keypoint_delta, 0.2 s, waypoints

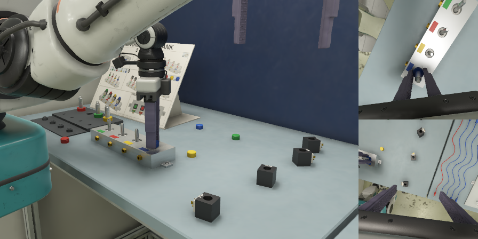R 160 30 566, 0 100 0, 80 0 -61, 128. L -65 298 827, 0 100 0, 13 0 99, 30. Base. Camera 339, 0 28 96, 100 -1 0

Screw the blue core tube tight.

R500500500 L500500500498500470502500530 B500500500
